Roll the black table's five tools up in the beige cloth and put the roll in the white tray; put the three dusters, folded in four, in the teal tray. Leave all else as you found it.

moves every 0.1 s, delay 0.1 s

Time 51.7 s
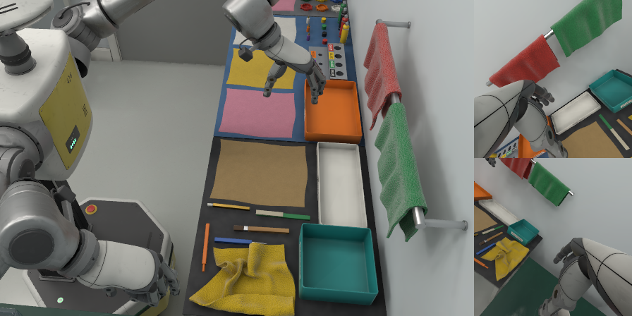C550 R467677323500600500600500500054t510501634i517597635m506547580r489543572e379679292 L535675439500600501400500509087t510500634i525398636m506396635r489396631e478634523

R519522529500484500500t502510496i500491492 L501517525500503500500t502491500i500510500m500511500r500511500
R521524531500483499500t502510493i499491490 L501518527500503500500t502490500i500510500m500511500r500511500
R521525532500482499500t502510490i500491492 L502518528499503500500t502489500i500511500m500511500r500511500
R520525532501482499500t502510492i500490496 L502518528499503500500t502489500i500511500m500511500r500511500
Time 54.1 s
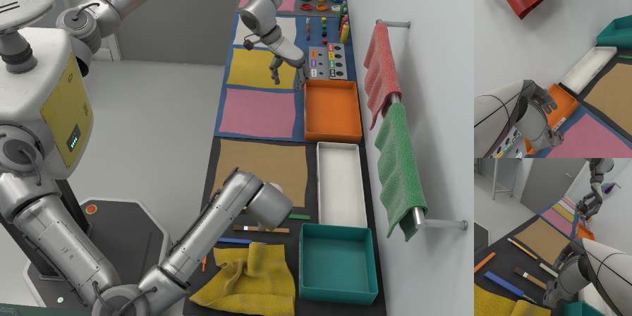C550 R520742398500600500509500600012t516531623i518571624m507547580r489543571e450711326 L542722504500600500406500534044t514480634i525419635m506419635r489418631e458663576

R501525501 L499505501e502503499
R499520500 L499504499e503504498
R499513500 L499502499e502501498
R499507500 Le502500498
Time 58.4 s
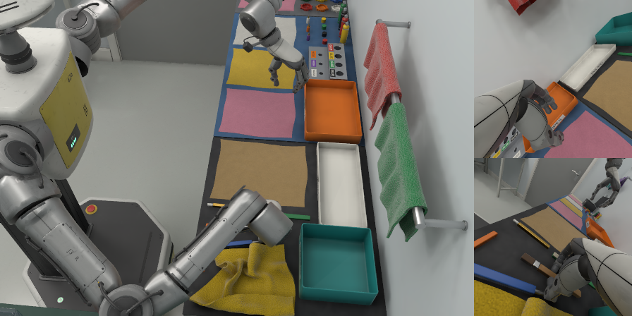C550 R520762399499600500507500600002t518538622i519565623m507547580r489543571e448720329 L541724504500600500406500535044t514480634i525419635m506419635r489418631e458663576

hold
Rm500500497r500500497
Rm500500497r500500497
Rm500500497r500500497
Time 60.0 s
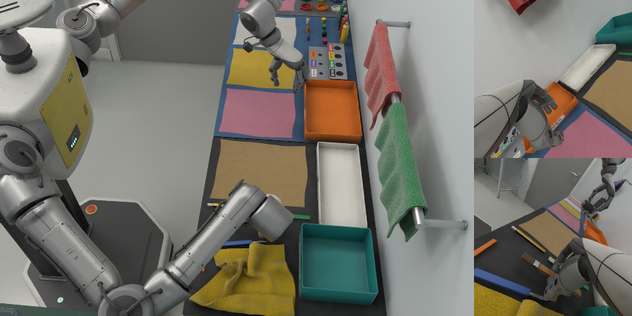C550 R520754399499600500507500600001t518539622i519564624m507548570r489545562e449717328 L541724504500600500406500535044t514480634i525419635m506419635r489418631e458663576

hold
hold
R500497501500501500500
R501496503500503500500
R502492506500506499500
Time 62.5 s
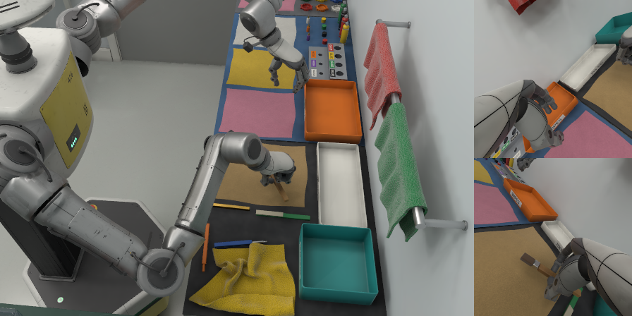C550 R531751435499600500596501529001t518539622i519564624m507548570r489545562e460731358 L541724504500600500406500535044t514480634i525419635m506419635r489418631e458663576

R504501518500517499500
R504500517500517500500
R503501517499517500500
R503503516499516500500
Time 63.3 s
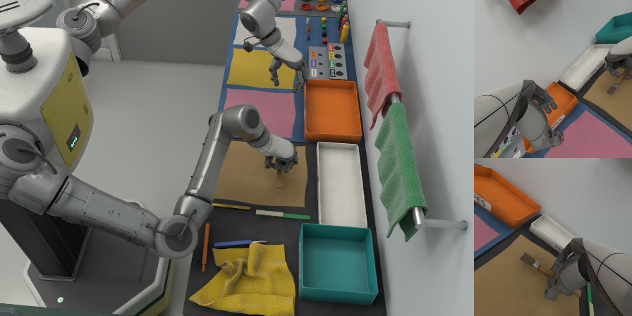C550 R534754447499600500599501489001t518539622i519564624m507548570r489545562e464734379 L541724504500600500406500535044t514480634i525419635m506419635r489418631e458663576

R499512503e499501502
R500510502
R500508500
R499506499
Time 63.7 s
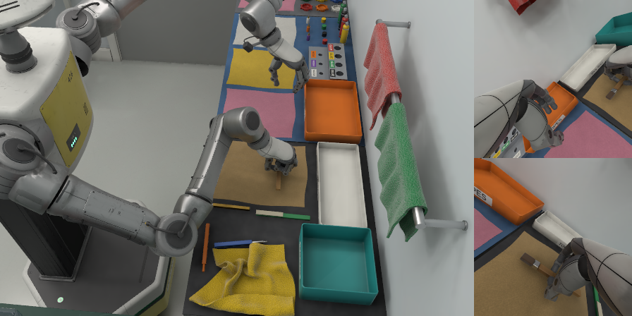C550 R534759449499600499599501488001t518539622i519564624m507548570r489545562e463735380 L541724504500600500406500535044t514480634i525419635m506419635r489418631e458663576

R499504499501500499500
R499502500
R499501500
hold
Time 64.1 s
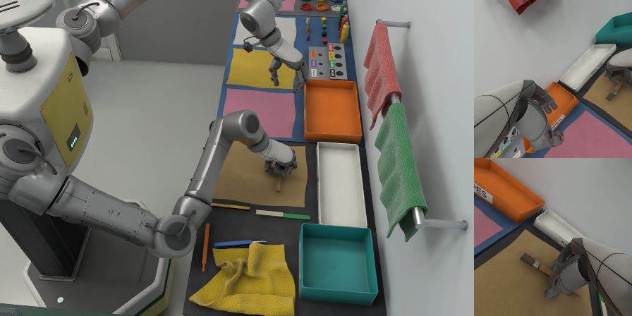C550 R534761449500600500599500488001t518539622i519564624m507548570r489545562e462736380 L541724504500600500406500535044t514480634i525419635m506419635r489418631e458663576

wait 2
Rt501502499i500498499
Rt500501500i500499500
Rt500499500i500501500
Rt500499500
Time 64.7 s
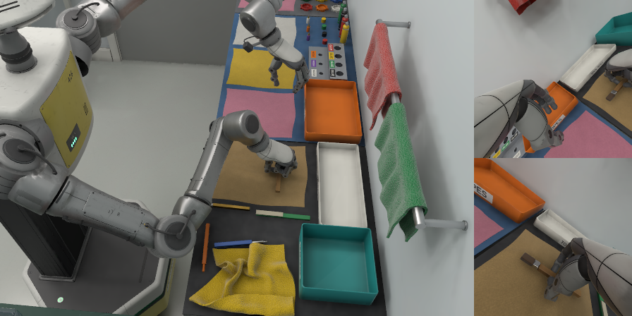C550 R534761449500600500599500488001t518539622i519565624m507548570r489545562e462736380 L541724504500600500406500535044t514480634i525419635m506419635r489418631e458663576

Rt500499500i500501500
Rt500499500i500501500
Rt499495500i499505500m500500501
Rt499493500i499506500m500499505r500499504
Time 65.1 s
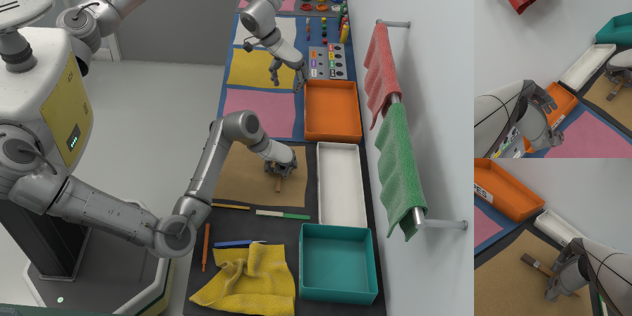C550 R534761449500600500599500488003t517537622i519567624m507548570r489545562e462736380 L541724504500600500406500535044t514480634i525419635m506419635r489418631e458663576

Ri499504500m500500507r500499506
Ri500501500m500500507r500498507
Rm500500505r500499505
Rm500500503
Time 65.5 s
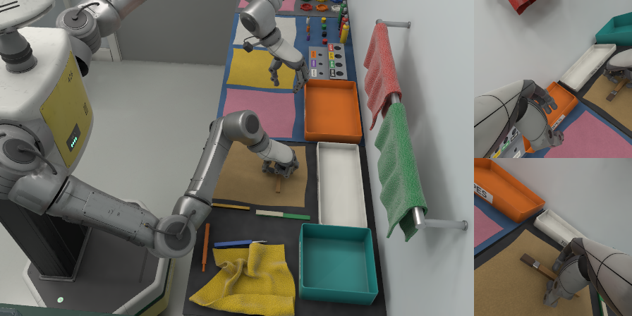C550 R534761449500600500599500488012t516531622i518571624m507547577r489543569e462736380 L541724504500600500406500535044t514480634i525419635m506419635r489418631e458663576

Rm500500502
Rr500500501
Rm500500501
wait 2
R499498499
R499495499
R499490499
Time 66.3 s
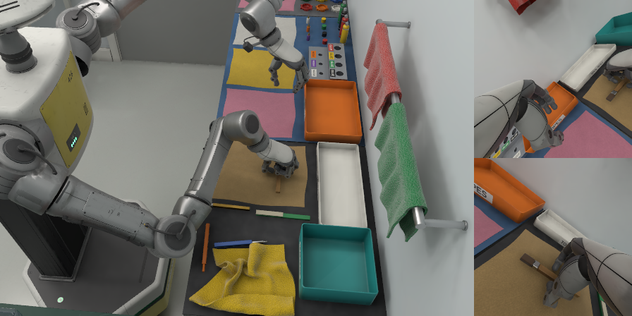C550 R534761449500600500599500488012t516531622i518571624m507547580r489543571e462736380 L541724504500600500406500535044t514480634i525419635m506419635r489418631e458663576

R499486499
R499485498500499500500
R499485496500496500500
R499488493500492500500
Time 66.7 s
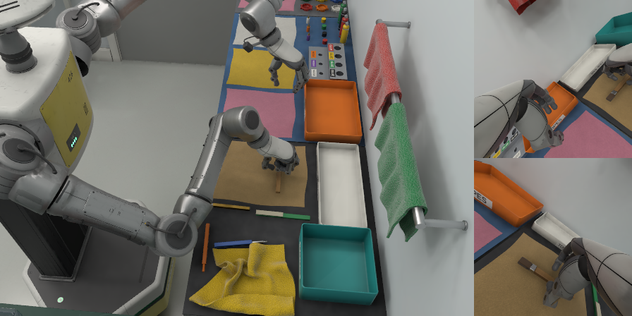C550 R534755448500600500599500490012t516531622i518571624m507547580r489543571e464733379 L541724504500600500406500535044t514480634i525419635m506419635r489418631e458663576

R499492489500488500500
R499496486500485500500
R499498485500483500500
R499498485500483500500
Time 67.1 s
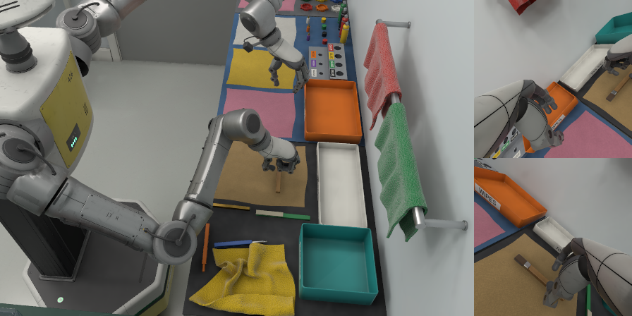C550 R534753444500600500600500508012t516531622i518571624m507547580r489543571e463732370 L541724504500600500406500535044t514480634i525419635m506419635r489418631e458663576

R500498485501483501500
R500498485501482501500e497491474
R499498485501482500500
R499498485501482500500
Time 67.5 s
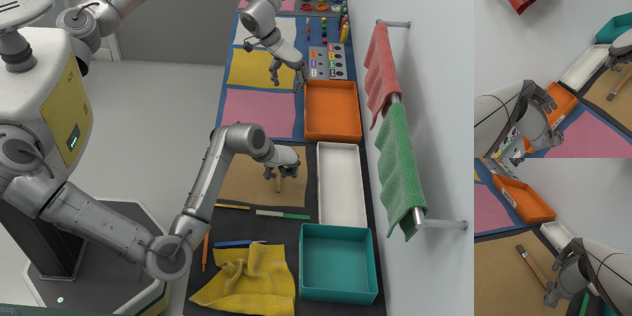C550 R534753439500600500595500531012t516531622i518571624m507547580r489543571e462730362 L541724504500600500406500535044t514480634i525419635m506419635r489418631e458663576

R499499485500483500500
R500498484500483500500
R500498484501482500500
R499498484501482500500
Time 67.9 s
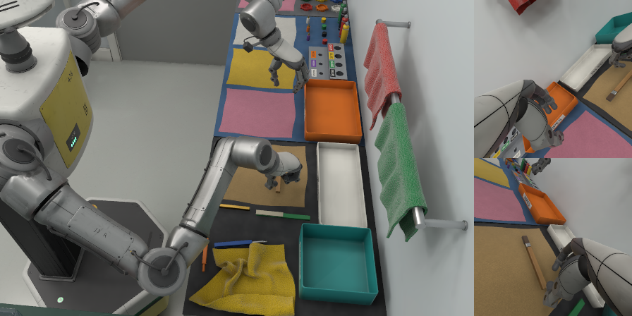C550 R534752432500600499582500557012t516531622i518571624m507547580r489543571e460725350 L541724504500600500406500535044t514480634i525419635m506419635r489418631e458662576

R499498485501483501500
R499497485500483501500
R500498485500483500500
R500498485500482500500
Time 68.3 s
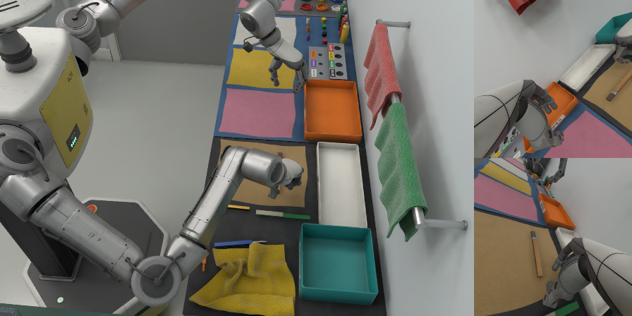C550 R534752426500600500565500576012t516531622i518571624m507547580r489543571e459721344 L541724504500600500406500535044t514480634i525419635m506419635r489418631e458662576

R499498484500482501500
R499498485501483501500
R499498485501483500500
R499498485500482500500
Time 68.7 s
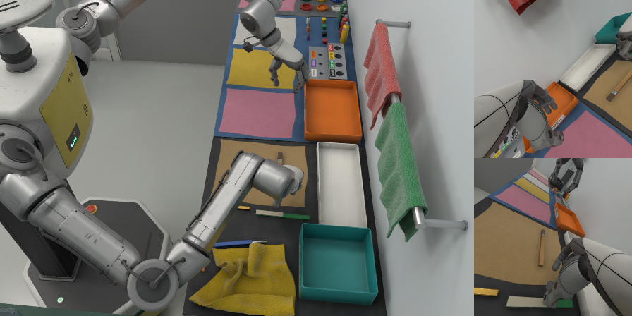C550 R534752420500600500543500590012t516531622i518571624m507547580r489543571e459716341 L541724504500600500406500535044t514480634i525419635m506419635r489418631e458662576

R499498485500483500500
R499500486500484501500
R499502487500486500500
R499506490500490500500
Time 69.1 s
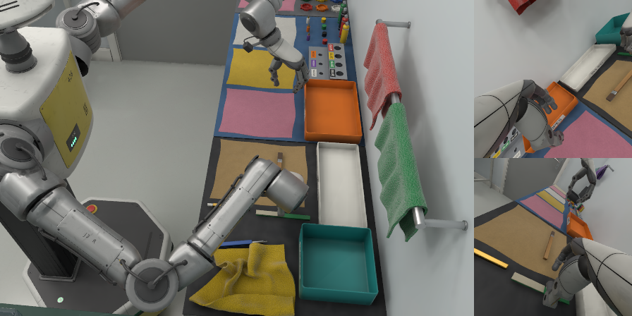C550 R534752414500600500519500598012t516531622i518571624m507547580r489543571e460713340 L541724504500600500406500535044t514480634i525419635m506419635r489418631e458662576

R499510492500495500500
R499509496500498501500
R499506497
hold
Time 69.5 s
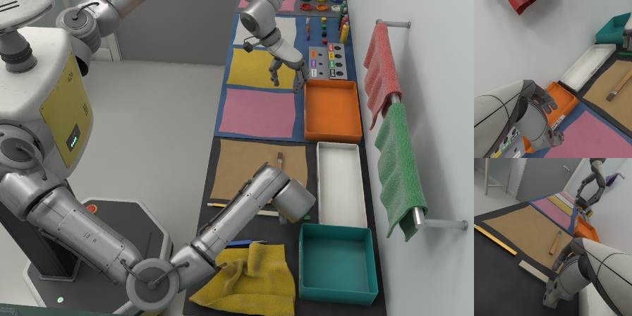C550 R534755411499600500512500599012t516531622i518571624m507547580r489543571e460714341 L541724504500600500406500535044t514480634i525419635m506419635r489418631e458662576

hold
hold
R499501500
R499503500500500499500
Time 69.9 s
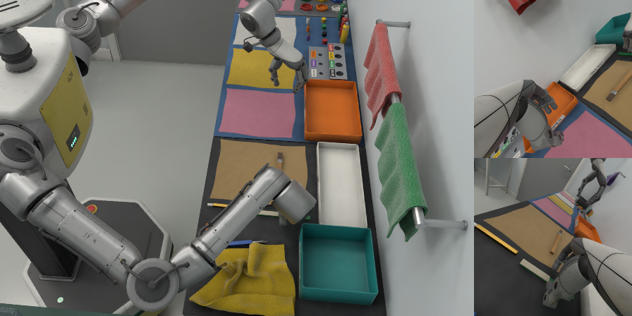C550 R534756411499600500512500599012t516531622i518571624m507547580r489543571e460714341 L541724504500600500406500535044t514480634i525419635m506419635r489418631e458662576

R499507500
R499509499
R499509499
R499508499
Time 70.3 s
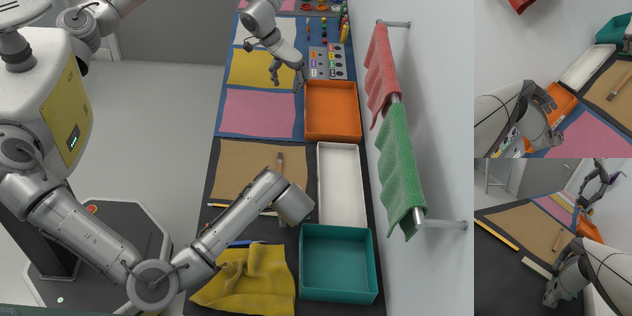C550 R534760411500600500512500599012t516531622i518571624m507547580r489543571e459716341 L541724504500600500406500535044t514480634i525419635m506419635r489418631e458662576

R499505500
R499503500
R499502500
hold
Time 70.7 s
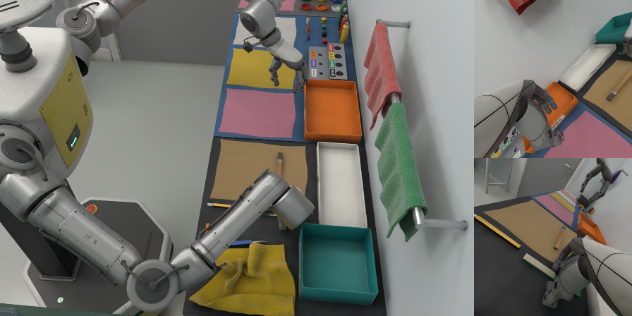C550 R534762411500600500512500599012t516531622i518571624m507547580r489543571e459717341 L541724504500600500406500535044t514480634i525419635m506419635r489418631e458662576

hold
Rt501502500i500499500
Rt501505500i500495500
Rt501505500
Rt501505500
Rt501505500i501496501
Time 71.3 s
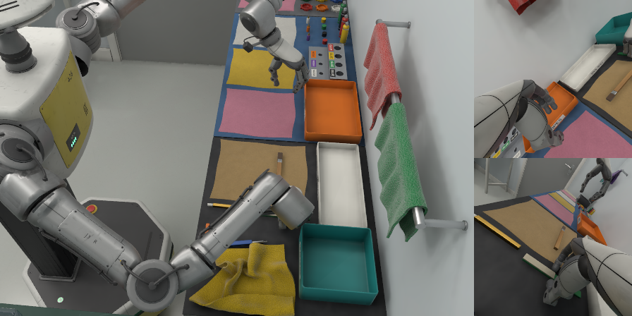C550 R534762411500600500512500599006t517535623i518567623m507547580r489543571e459717341 L541724504500600500406500535044t514480634i525419635m506419635r489418631e458662576

Rt501505500i501496501
Rt501505500i500495500
Rt500502499i500498499
Rt500505497i500495497m500500497r500501497
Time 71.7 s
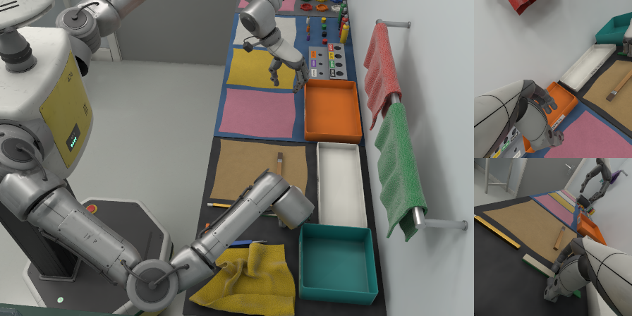C550 R534761411500600500512500599001t518539623i519565624m507547580r489543571e459717341 L541724504500600500406500535044t514480634i525419635m506419635r489418631e458662576

Rr500500497
Rt501506498i501495498m500500496r500500497
Rt500505499m500500497r500500497
Rt500505499m500500497r500500497
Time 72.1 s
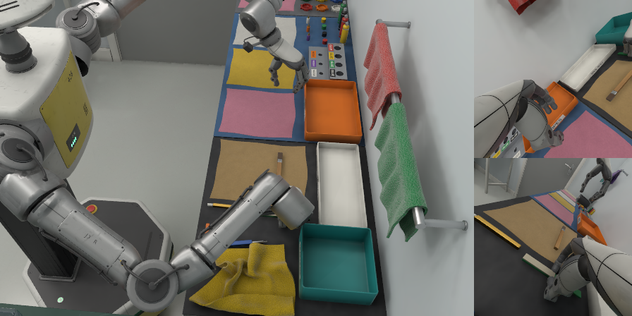C550 R534762411500600500512500599001t518539622i519565623m507547576r489544568e459717341 L541724504500600500406500535044t514480634i525419635m506419635r489418631e458662576

Rt500505499m500500497r500500497
Rm500500497r500501497
hold
R499497499t500505498m500500497r500501498
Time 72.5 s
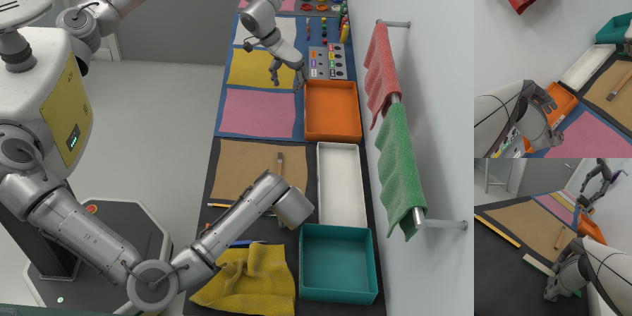C550 R534762411500600500512500599001t518539622i519565623m507547573r489544564e459717341 L541724504500600500406500535044t514480634i525419635m506419635r489418631e458662576

R499495499
R499492500500499499500t500505498m500501498r500501498
R499492500
R499492500
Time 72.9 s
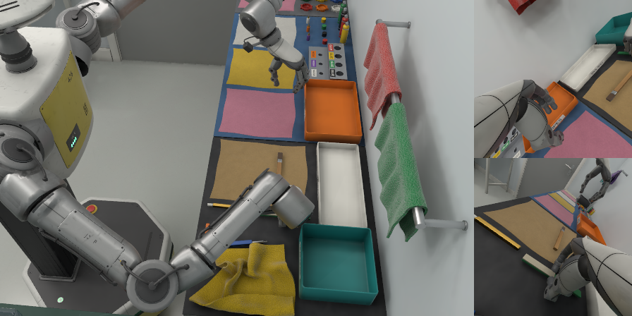C550 R534760411501600500511500599001t518539622i519565623m507548570r489545562e459716341 L541724504500600500406500535044t514480634i525419635m506419635r489418631e458662576

R499492499
R499487499
R499484499
R499488500
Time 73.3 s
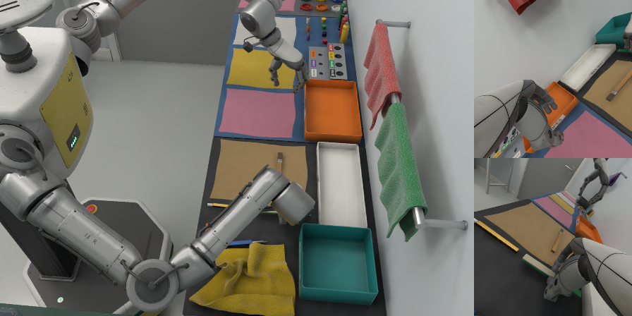C550 R534756411501600500511500599001t518539622i519565623m507548570r489546561e460714340 L541724504500600500406500535044t514480634i525419635m506419635r489418631e458662576

hold
hold
hold
R499498501500501500500
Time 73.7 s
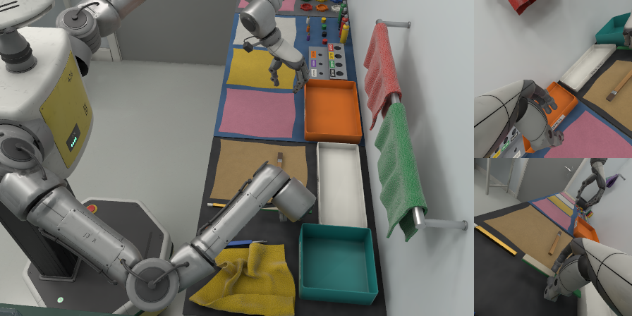C550 R534754411501600500511500599001t518539622i519565623m507548570r489546561e460713340 L541724504500600500406500535044t514480634i525419635m506419635r489418631e458662576

R498497502500503500500
R497494506500506500500
R497491509500509500500
R497490512500511500500
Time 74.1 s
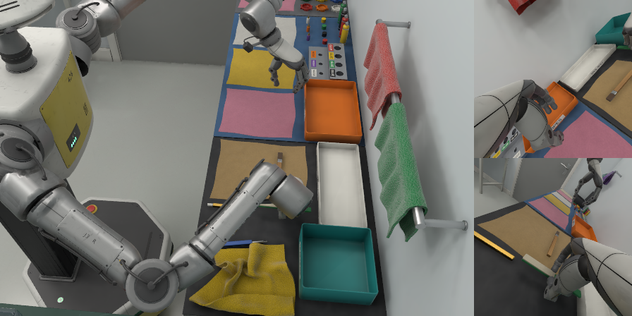C550 R534752413500600500519500598001t518539622i519565623m507548570r489546561e460714340 L541724504500600500406500535044t514480634i525419635m506419635r489418631e458662576

R497491513500512500500
R497493513500514499500
R497496513500516499500
R497499512501517500500e499506502
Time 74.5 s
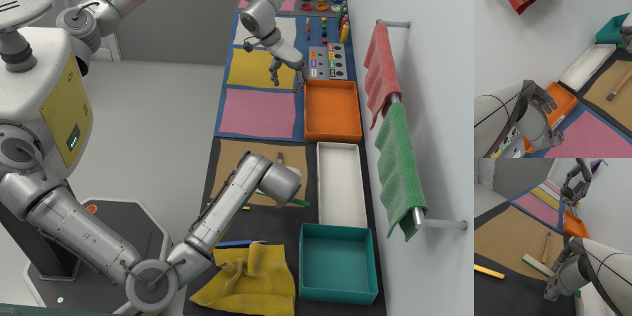C550 R533749419501600499539500592001t518539622i519565623m507548570r489546561e459715340 L541724504500600500406500535044t514480634i525419635m506419635r489418631e458662576

R497501512501517500500
R497501512500517499500
R497500513500517499500
R498500513500517499500
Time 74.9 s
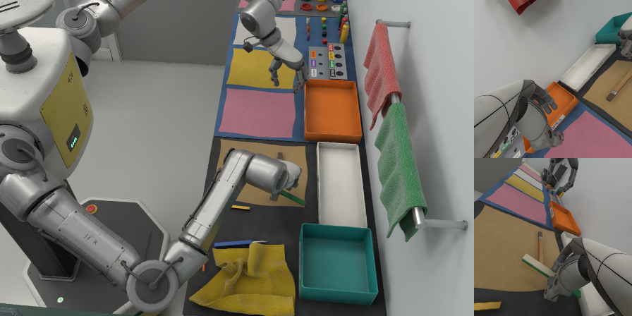C550 R532749424500600500561500579001t518539622i519565623m507548570r489546561e459718342 L541724504500600500406500535044t514480634i525419635m506419635r489418631e458663576

R498501513500517500500
R497501513500517500500
R497501513500516499500
R497500513500516499500
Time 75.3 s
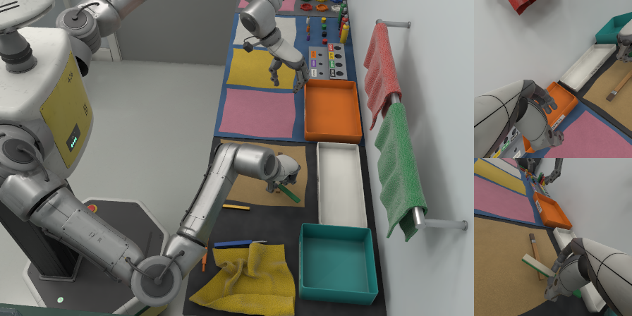C550 R532750430500600500579500562001t518539622i519565623m507548570r489546561e459723347 L541724504500600500406500535044t514480634i525419635m506419635r489418631e458663576

R497500513500517500500
R498501512500517500500
R498501512500517499500
R497501513500517499500
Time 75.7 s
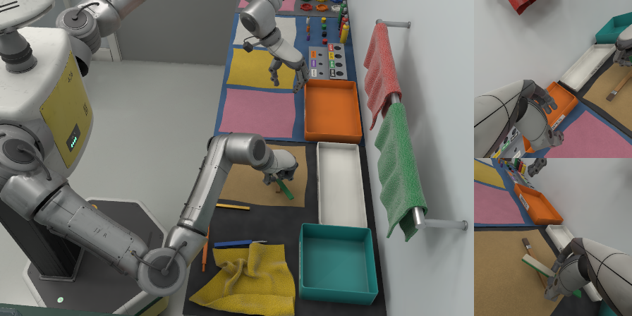C550 R532751436500600500592499540001t518539622i519565623m507548570r489546561e461728355 L541724504500600500406500535044t514480634i525419635m506419635r489418631e458663576

R497500513500517500500
R497500513499517500500
R497501513499517500500t500505499i501494498
R498501513500517500500
